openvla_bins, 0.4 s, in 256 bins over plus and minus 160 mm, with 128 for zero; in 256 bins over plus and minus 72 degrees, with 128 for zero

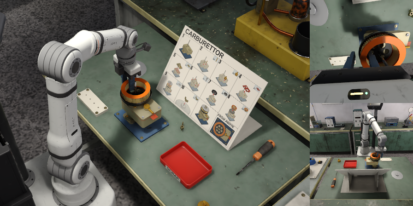R -103 -73 1641, 0 69 73, 62 57 -54, 36. Base. Camera 1292, 0 -68 -73

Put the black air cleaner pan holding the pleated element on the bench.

128 128 128 128 128 128 35 128 128 128
